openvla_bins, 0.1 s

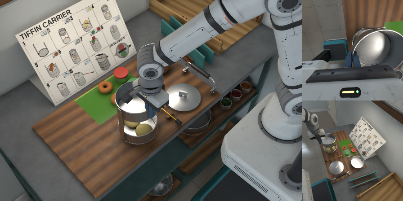R -1 38 1144, 1 62 79, -69 -56 45, 4. Base. Camera 1105, 0 -62 -79

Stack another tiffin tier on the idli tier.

128 137 139 128 128 128 0 128 128 128
